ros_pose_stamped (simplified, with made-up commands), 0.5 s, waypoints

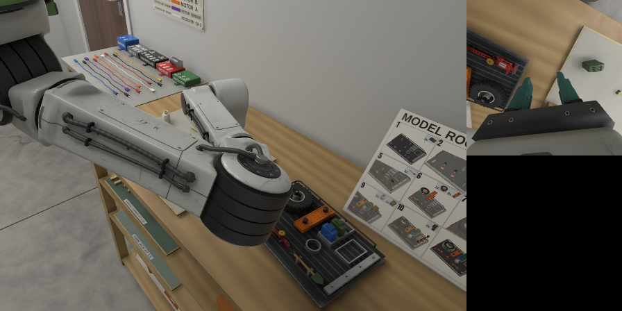R 692 -63 102, 0 -1 -100, -52 86 0, 50. Base. Camera 269 -532 649, 55 58 -60, 74 -67 3
pose: {position: {x: 0.6918, y: -0.0635, z: 0.1021}, orientation: {x: 0.269, y: -0.963, z: 0.002, w: 0.003}}
gripper: {position: 0.0501}
base: {forward: 0.0000, left: 0.0000, turn_left: 0.000}

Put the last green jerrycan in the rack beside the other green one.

pose: {position: {x: 0.6382, y: 0.0483, z: 0.0923}, orientation: {x: 0.271, y: -0.963, z: -0.001, w: 0.002}}
base: {forward: 0.0000, left: -0.0002, turn_left: 0.000}
